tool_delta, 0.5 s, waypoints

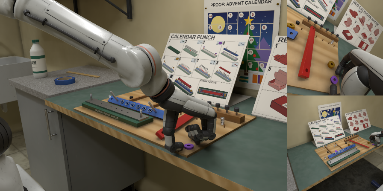R 108 361 704, 5 100 2, 91 -5 42, 20, tips 24 38 154, 24 95 156, 9 62 105, -14 57 94, -30 56 85. Base. Camera 1229, -1 28 96, 100 5 0

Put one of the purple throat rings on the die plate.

R500501499500500500493t501505500i501496500m500500500r500500499l500500500 B500500500
